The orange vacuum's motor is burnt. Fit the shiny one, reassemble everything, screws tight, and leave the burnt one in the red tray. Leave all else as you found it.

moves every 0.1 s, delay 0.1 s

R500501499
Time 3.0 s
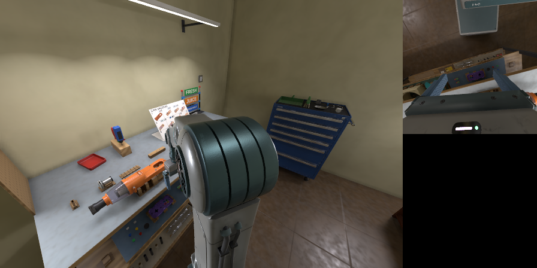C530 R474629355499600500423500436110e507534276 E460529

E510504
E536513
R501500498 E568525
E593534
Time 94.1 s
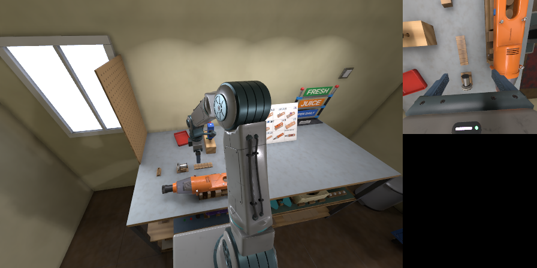C541 R489656368500600500513500401108e519539310 E490540

R488508442500498500500
R488509445
R491518456
R494526469
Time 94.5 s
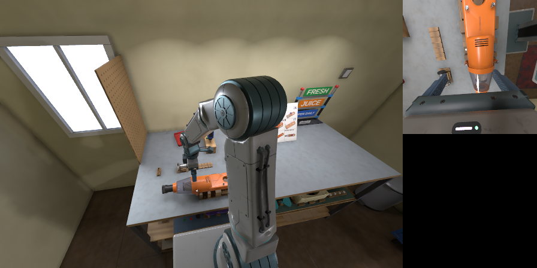C540 R485662346501600501515501401108e517535299 E490540

R497525483
R499519494
R500510499
hold
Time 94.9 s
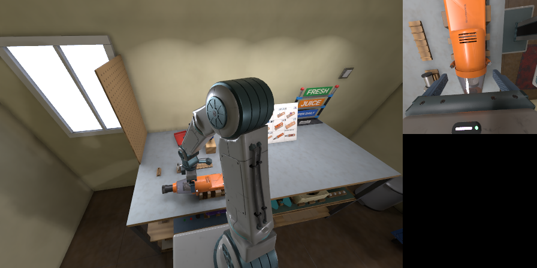C541 R484669343501600500515500401108e514537303 E490540

hold
hold
hold
hold
R500509499
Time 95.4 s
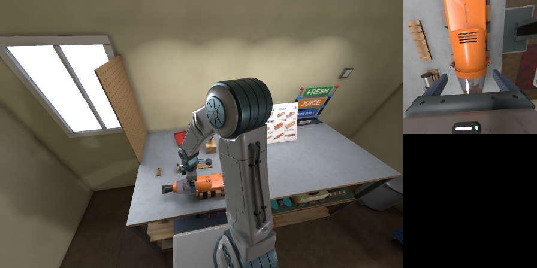C541 R484669343501600500515500401108e514537303 E490540

R500519499500499501500
R500528499
R500531499
R499527498
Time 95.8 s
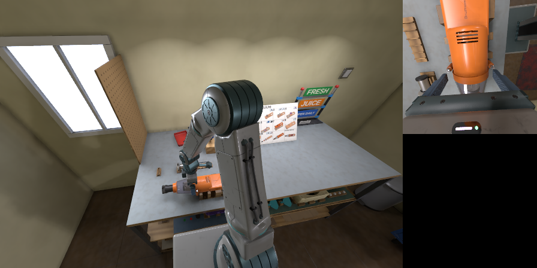C541 R484678343500600500516500401108e510542312 E490540

R499519499
R500510499
hold
hold
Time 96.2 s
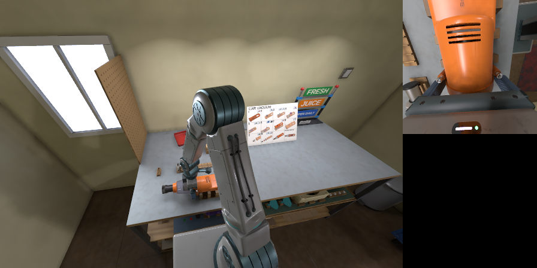C541 R484685342500600500516500401108e507545315 E490540

R500499500500500500460
R500500500500500500460
R500500500500500500460
R500500500500500500490
